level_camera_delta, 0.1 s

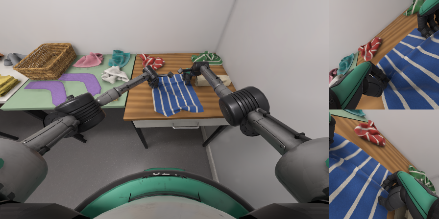R 150 533 606, 0 100 1, -20 -1 98, 21, tips 16 30 124, 21 66 125, 4 65 125, -13 62 122, -27 64 109. L -58 533 562, 1 100 4, 5 4 -100, 0, tips 13 -46 121, 21 -53 126, 3 -54 125, -13 -47 122, -28 -49 109. Base. Head 0 52. Camera 1348, 0 82 57, 100 0 0

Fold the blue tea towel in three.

R500502500500500500479t503529488i499484495m500491497r500499500l500499500 L500502500500500500500t507469481i497522489m502511495r500499500l500499500 B500500500
